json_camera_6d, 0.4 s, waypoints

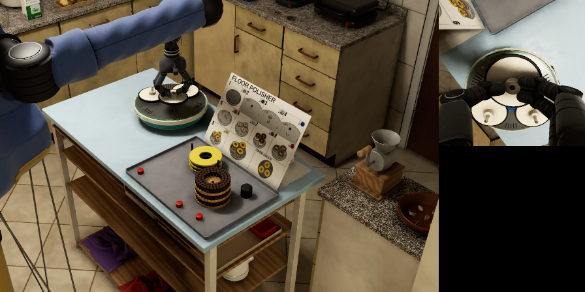R -186 -212 2421, -1 81 58, -98 10 -15, 19, tips 0 -22 158, 15 19 160, -15 20 160. Base. Camera 1393, 1 -81 -58
{"arm": {"position": [-0.186, -0.212, 2.421], "rotation": [0.186, 0.574, -0.797, -0.983, 0.103, -0.155], "gripper": 0.019, "thumb": [0.000, -0.022, 0.158], "index": [0.015, 0.019, 0.160], "middle": [-0.015, 0.020, 0.160]}, "base": [0.000, 0.000, 0.000]}

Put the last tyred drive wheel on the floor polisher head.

{"arm": {"position": [-0.185, -0.206, 2.427], "rotation": [0.192, 0.574, -0.796, -0.981, 0.100, -0.165], "gripper": 0.004, "thumb": [0.000, -0.015, 0.155], "index": [0.015, 0.013, 0.157], "middle": [-0.015, 0.013, 0.157]}, "base": [0.000, 0.000, 0.000]}
